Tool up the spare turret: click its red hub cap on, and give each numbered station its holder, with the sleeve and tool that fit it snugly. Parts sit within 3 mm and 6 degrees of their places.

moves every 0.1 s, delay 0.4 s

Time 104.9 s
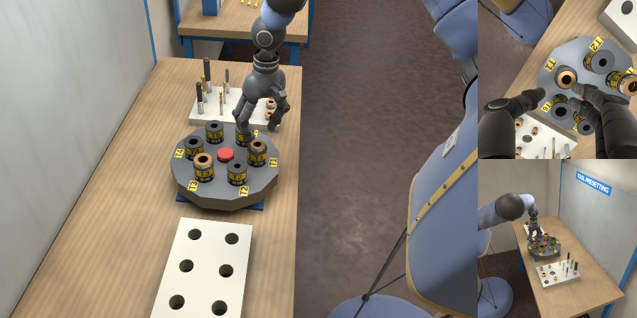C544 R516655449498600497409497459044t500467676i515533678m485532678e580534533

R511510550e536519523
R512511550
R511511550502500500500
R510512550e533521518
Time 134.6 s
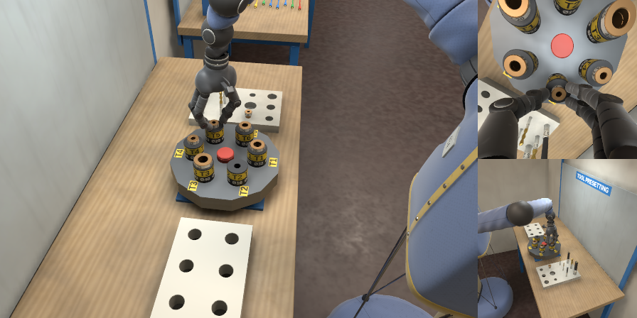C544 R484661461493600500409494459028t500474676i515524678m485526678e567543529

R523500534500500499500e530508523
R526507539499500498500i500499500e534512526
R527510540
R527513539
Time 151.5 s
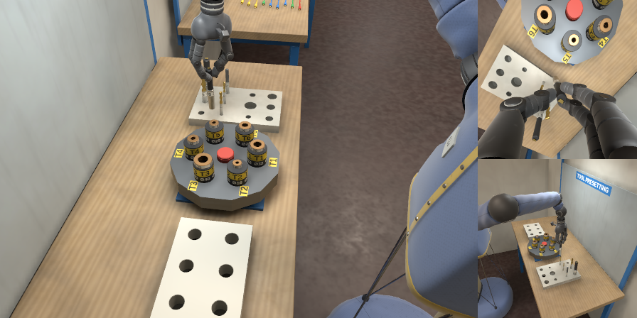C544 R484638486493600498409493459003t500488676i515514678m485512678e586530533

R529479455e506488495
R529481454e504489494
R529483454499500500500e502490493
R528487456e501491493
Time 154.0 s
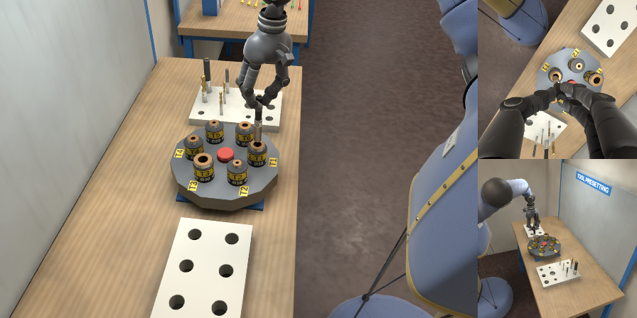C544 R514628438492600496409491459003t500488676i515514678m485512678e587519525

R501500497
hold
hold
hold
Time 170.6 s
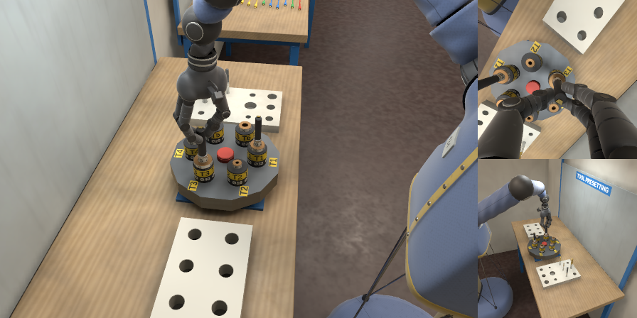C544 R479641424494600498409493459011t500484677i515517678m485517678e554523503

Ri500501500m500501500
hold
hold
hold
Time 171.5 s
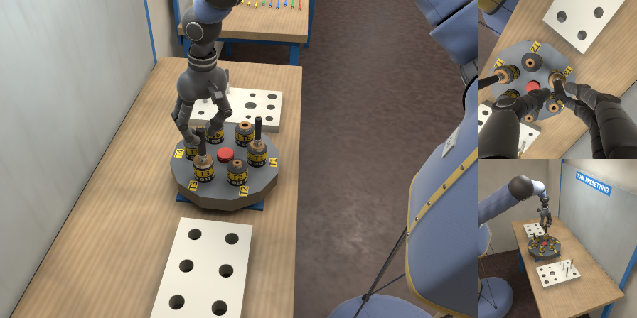C544 R479640424494600498409494459024t500476677i515522678m485522678e555523503

R503490533e519499519
R504500544e521506526
R505506550e522509529
R505510552e521512529
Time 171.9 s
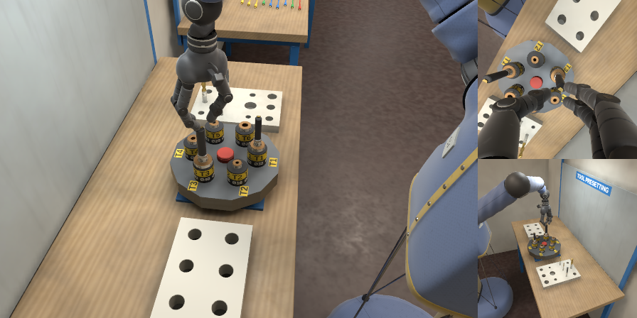C544 R479630429494600498409493459021t500478677i515521678m485521678e561518505

R505511551e520513528
R505514550e519515526
R505515550e519515525
R505516551e518516524
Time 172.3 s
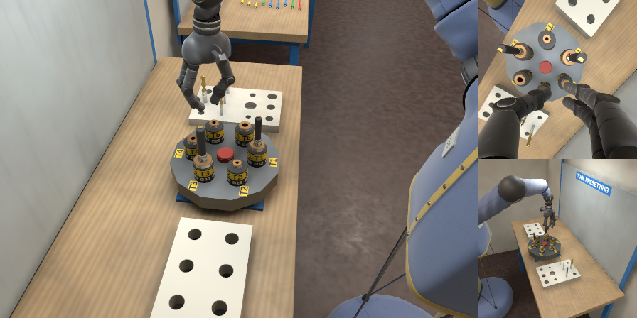C544 R481632449494600497409493459021t500478677i515520678m485521678e571521516

R505516550e518516522
R505518550e516517521
R505519549e516517520
R505520547e513517518
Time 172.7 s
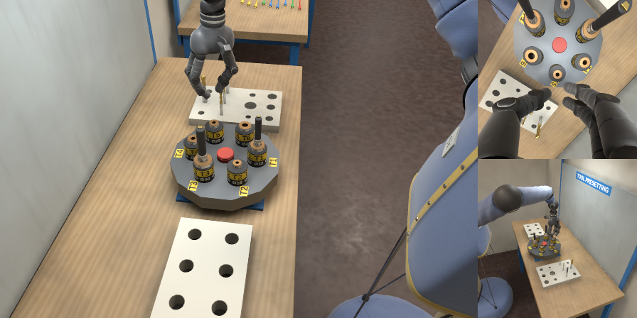C544 R483639471494600497409493459021t500478677i515520678m485521678e580527527

R504522543501500500500e511518516
R504522536e507517513
R503520527
R502517515501500500500
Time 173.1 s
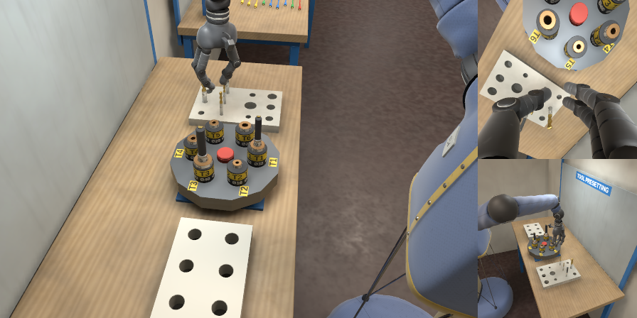C544 R485648492494600497409493459021t500478677i515520678m485521678e587534536

R501514506e498518509
R501508500e498519509
R501503499e498516507
hold
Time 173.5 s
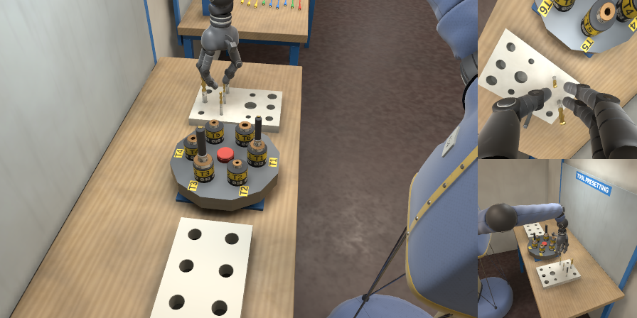C544 R486657505494600497409494458021t500478677i515520678m485521678e590540540

hold
hold
hold
R500502500
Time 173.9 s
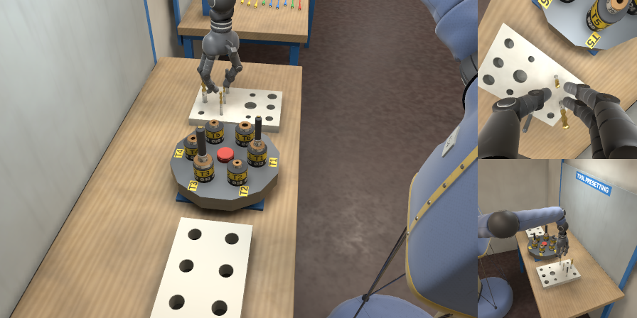C544 R486660505494600498409494459021t500478677i515520678m485521678e589545543

R500505500
R501509499
R501511498
R501512499
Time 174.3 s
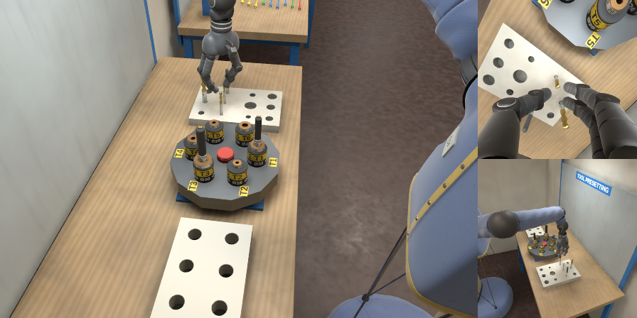C544 R486660505494600498409494459021t500478677i515520678m485521678e589545543

R500511499t500505500i500496500m500495500
R501508499i500495500m500494500
R501505498t500505500i500495500m500494500
Rt500505500i500495500m500494500
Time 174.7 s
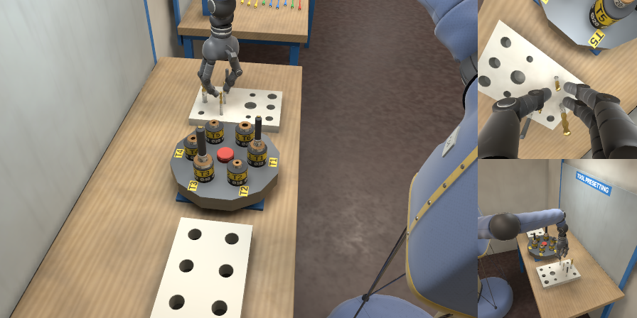C544 R486665505495600498409494459021t500478677i515520678m485521678e588548544

Rt500505500i500495500m500494500
R500498499t500505500i500495500m500494500
Rt500505500i500494500m500494500
Rt500502499i500498499m500498499
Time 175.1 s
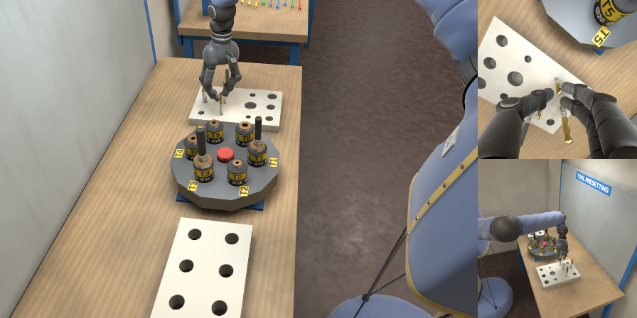C544 R486668505495600498409494459009t500484677i515515678m485514678e587549544

Rt500504497i500496497m500498498
Rt500504497
Rt500506498i500494498m500497499
Rt500505499
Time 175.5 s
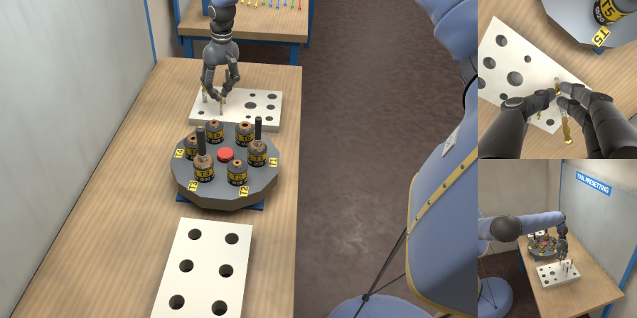C544 R486668505494600498409494459000t500487677i515513679m485508678e587549544

hold
Ri500493498
hold
hold
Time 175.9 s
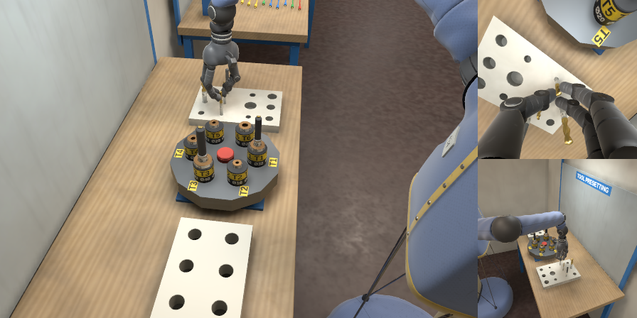C544 R486668505494600498409494459000t500489676i515513678m485506677e587549544

R501489499
R501479498e503491497
R500470495e504486495
R500465490e502485494
R499463479e498484492
R498464468499500500500e494483488
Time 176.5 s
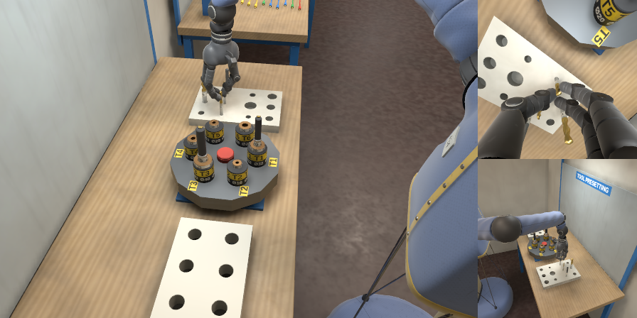C544 R486665505494600498409494459000t500489677i515512679m485505677e588547544

R497466460e490483486
R498468456e489484486
R498470454499500500500e487485485
R498474455e488487485
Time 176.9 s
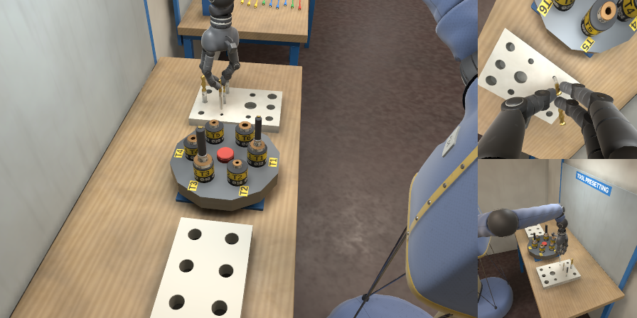C544 R486652500494600497409493459000t500489677i515513679m485505677e588540540

R497476457499500500500e488488485
R498479461499500500500e488490487
R498484466e490493490
R499490473499500500500e491497492
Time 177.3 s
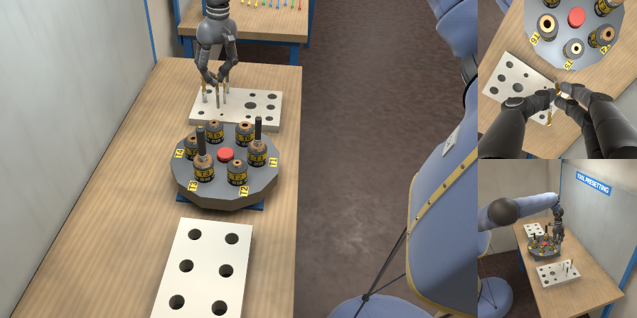C544 R484639482494600497409493459000t500489677i515513679m485505677e584532533

R500499482499500500500e493502496
R500504490e496505501
R500505495e497505502
R500502497
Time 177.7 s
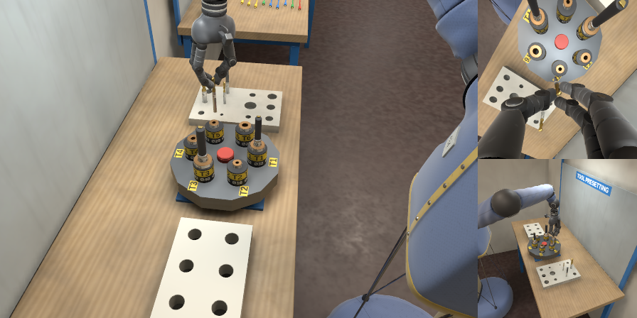C544 R483632467493600496409492459000t500489677i515513679m485505677e579528527

hold
hold
hold
hold
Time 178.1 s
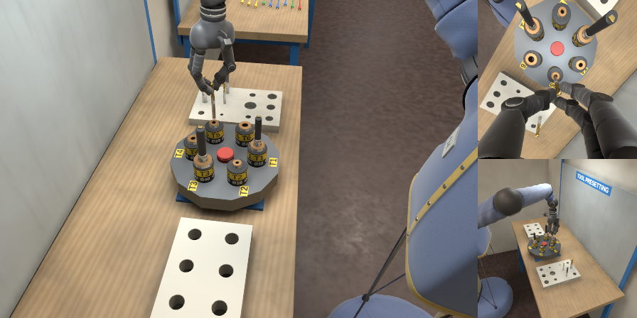C544 R483634463493600495409492459000t500489677i515513679m485505677e577529527

R501500498
R501501497
R500502497
R500502498
R501502499
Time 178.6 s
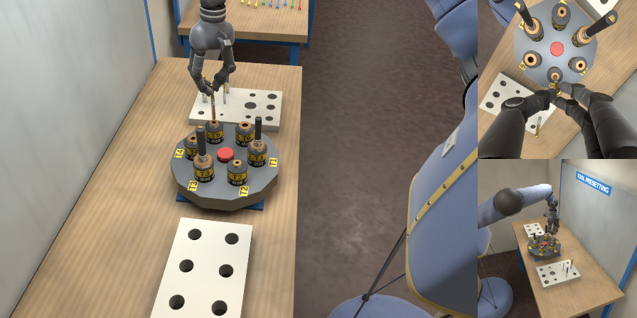C544 R483634463493600495409492459000t500489677i515513679m485505677e577529527

R501502499
R501502499
R500503498
R500504498
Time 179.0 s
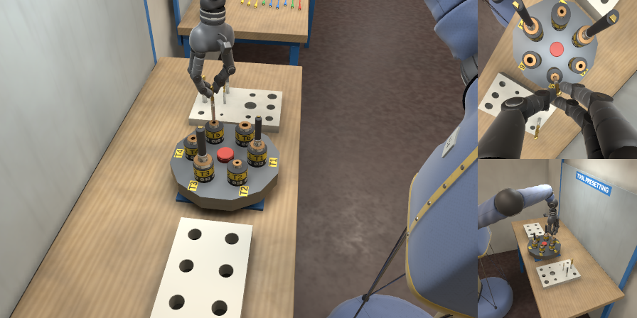C544 R483635463493600495409492459000t500489677i515513679m485505677e577530527

R501503499
R501501499
hold
hold
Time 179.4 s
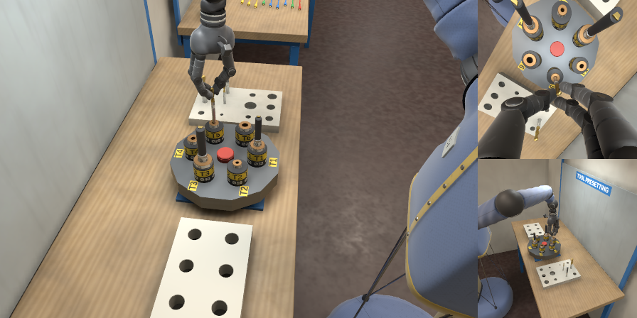C544 R483637463493600495409492459000t500489677i515513679m485505677e576531527

R501503498
R501507498
R501511499
R501513499500500501500t500503499i500492497
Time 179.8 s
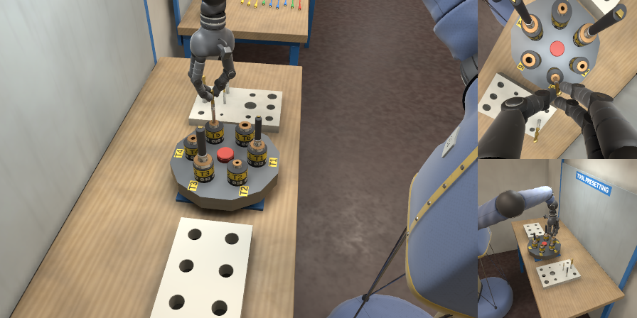C544 R483638463493600495409492459000t500489677i515513679m485505677e576531528

R501515498e497508504
R501515498
R501512499
R501509499
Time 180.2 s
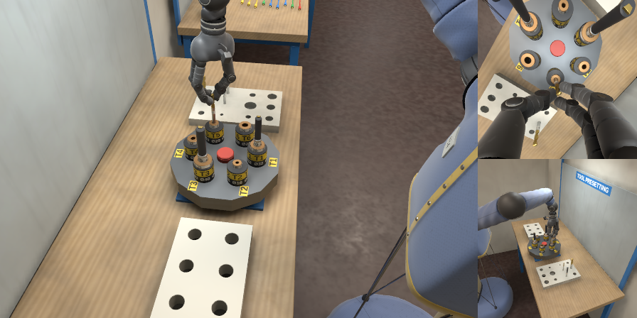C544 R483643463493600495409492459000t500489677i515512679m485505677e575534529

R501504499
R501502498t500503499i500495498
Rt500501499i500498499
Rt500499500i500501500m500501500
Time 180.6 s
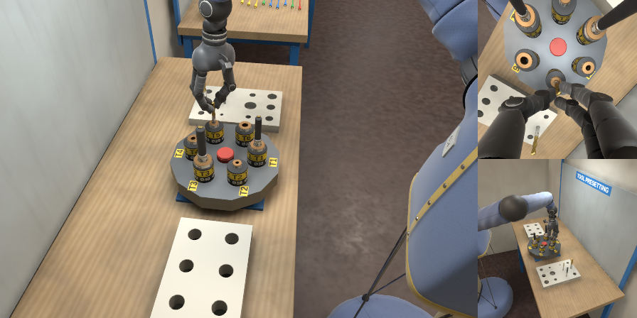C544 R483649463493600495409491459000t500488677i515512679m485505677e573536529

R500499499t500498500i500502500m500503500
Rt500496500i500503500m500504500
Rt500495500i500504500m500505500
Rt500495500i500505500m500509501
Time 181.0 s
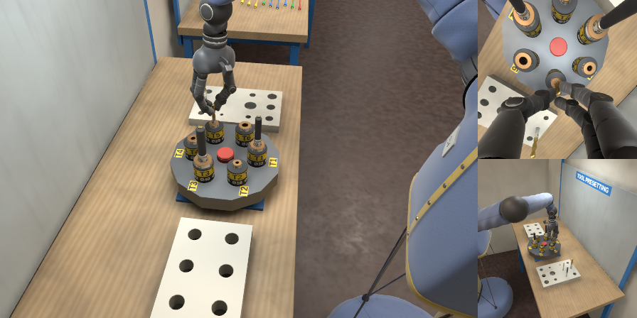C544 R483649463493600495409491459000t500488677i515513679m485505677e573537530

Ri500502499m500508501
Rm500506501
Rm500503501
hold
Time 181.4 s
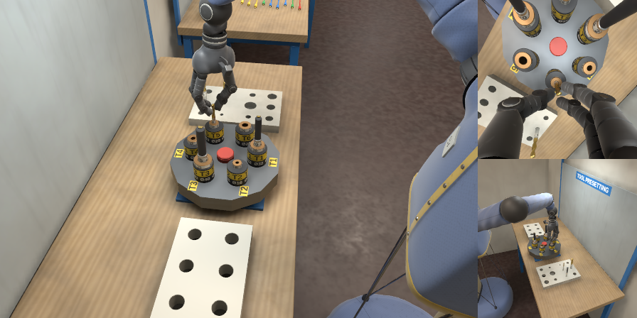C544 R483649463493600495409491459009t500483677i515517679m485511677e573537530

hold
R501489499t500497500i500503500m500504500
R501479499t500496500i500504500
R500474503t500495500i500505500m500506500e508489498
R499477509m500504500
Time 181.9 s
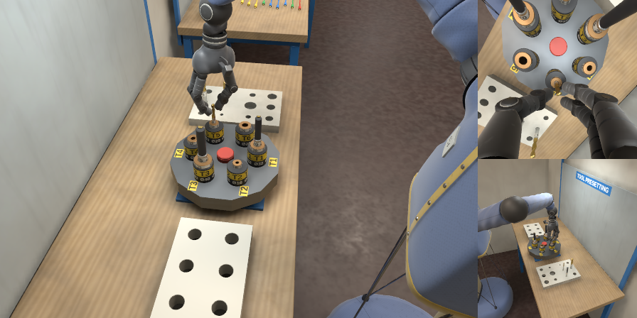C544 R483649463493600495409491459014t500481677i515517678m485517678e573537530

R497484521
R495491533
R493498544501500499500e511504509
R492502549e509505508
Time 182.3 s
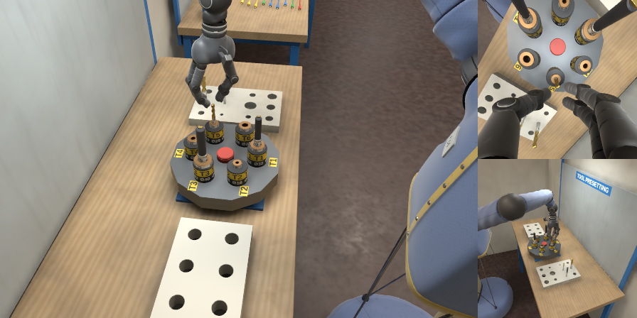C544 R482641465492600495409491459024t500476677i515522678m485522678e576533529

R491505550e508508510
R492507550502500500500e506510510
R492509551e504511509
R492511550e503512508
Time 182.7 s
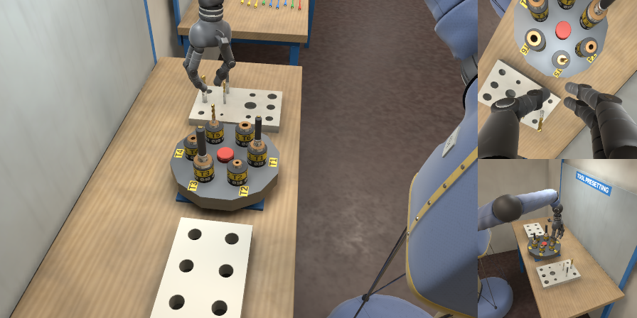C544 R480640482493600495409492459025t500476677i515523678m485523678e581534533

R492513548e500512507
R493515544502500500500e498512506
R494516536e496513505
R496518526e496514505
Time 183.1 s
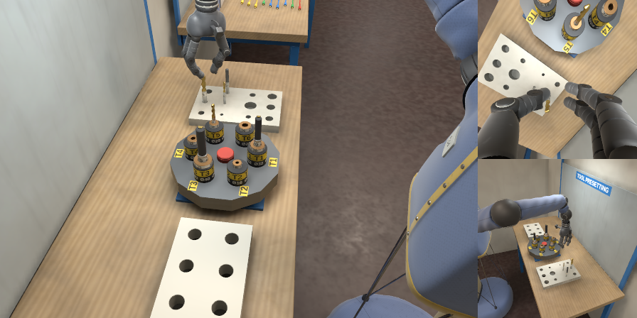C544 R476644504494600496409493459025t500476677i515523678m485523678e584538537

R498517514e496512504
R499513505
R500508500
R501503499
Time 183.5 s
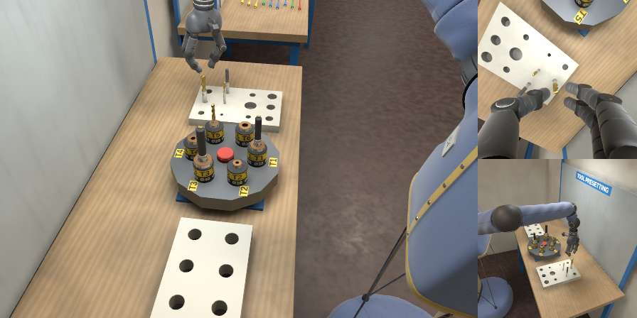C544 R473652520494600497409493458025t500476677i515523678m485523678e584542539

hold
hold
hold
hold
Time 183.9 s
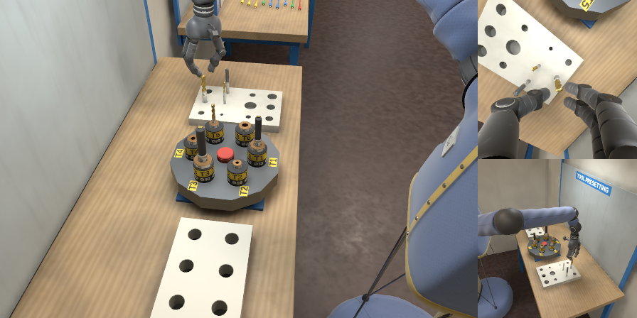C544 R473656522494600497409494459025t500476677i515523678m485523678e583544540

R500502498
R499506498
R500509498
R500511498
R501512499
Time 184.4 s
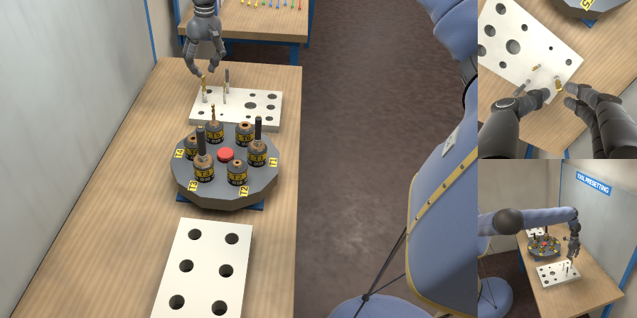C544 R473656522494600497409493459025t500476677i515523678m485523678e583545540

R501512499t500505500i500496500m500496500
R501508499t500506500i500495500m500495500
R500504498t500506500i500495500m500495500
R500501498t500506500i500495500m500495500
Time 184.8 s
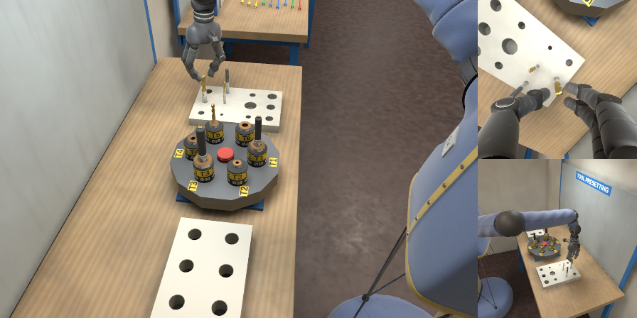C544 R473662522494600497409494459025t500476677i515523678m485523678e582547541

Rt500506500i500495500m500495500
R501498499t500506500i500495500m500495500
Rt500506500i500495500m500495500
Rt500501500i500495500m500495500
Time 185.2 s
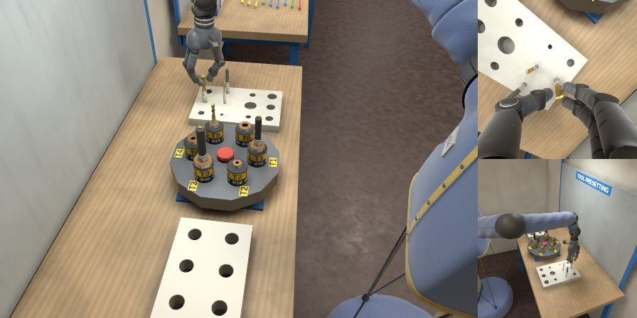C544 R472665522494600497409493459013t500482677i515518678m485518678e581549541

Rt500504498i500498499m500497499
Rt500507496i500496497m500495497
Rt500511495i500494497m500494497
hold
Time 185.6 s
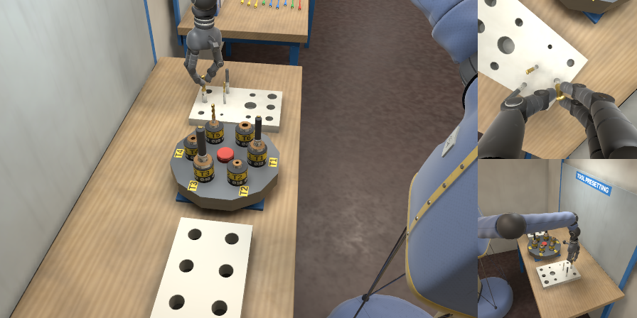C544 R473665522494600497409493459004t500487678i515513679m485514679e582549541

Rt500507497i500496499m500495498
hold
hold
hold
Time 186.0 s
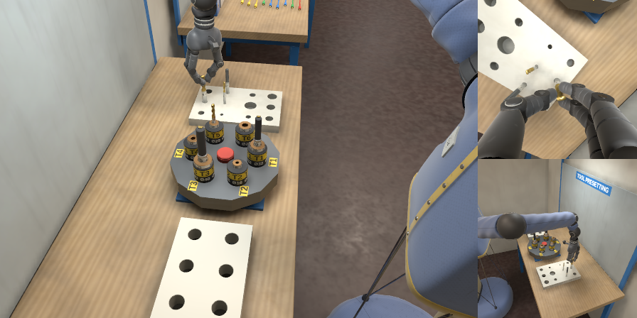C544 R473665522494600497409493459001t500489676i515512677m485513678e582549541

hold
hold
R501497498
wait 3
R500488499e499495497
R501477498e501490496
R503469494e503488496
R506468489t500507497e504488496
R511469479t500508497i500495498m500494498e507487497
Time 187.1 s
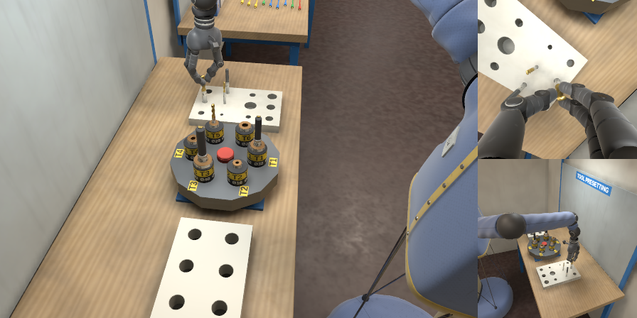C544 R473664522494600497409493459001t500489676i515512678m485513678e582548541

R517471468t500509496i500494497m500493497e510487498
R522473460e511488499
R524475456t500509496i500494498e511489499
R524477454499500500500e510489499
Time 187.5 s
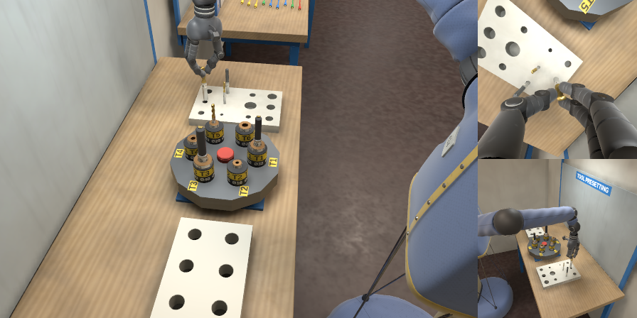C544 R474653519493600497409493459001t500489676i515512678m485513678e585542540

R525479453e509490499
R525479453499500500500e508491498
R526480453e507491497
R526481453499500500500e505490496
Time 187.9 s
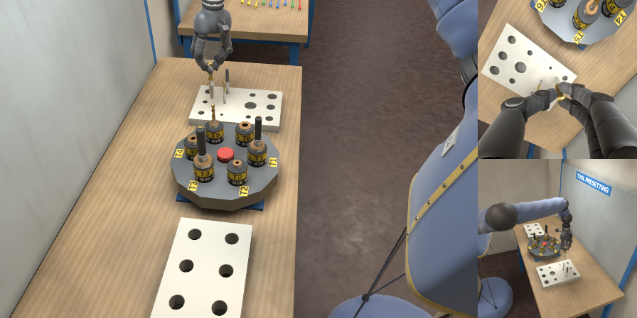C544 R483642503493600498409493458001t500489676i515512677m485513678e591536539

R526482452e503490495
R524484454499500500500e501491495
R522486457e499492494
R519489463e499493495
